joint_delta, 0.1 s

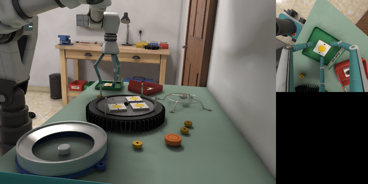R joints 118 6 -102 118 105 -73 105, 416 144 22, -1 0 -100, 100 3 -1, 68, tips 0 -41 199, 35 20 199, -35 21 199. Torso joints 253. Base. Camera 612 -910 294, -5 96 -28, 100 7 4

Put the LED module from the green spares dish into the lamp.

R495499494503490506504501t500500500i500500500m500500500 B500500500
